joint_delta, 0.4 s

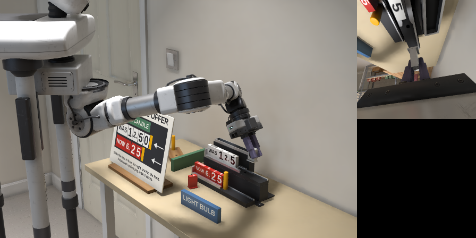R joints 30 108 -99 108 -103 97 -54, 764 90 151, 37 -45 -81, 77 64 -1, 13. Torso joints 674. Base. Camera 559 -1395 753, -3 95 -31, 100 3 0

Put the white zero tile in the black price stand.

R485485453507478475543487
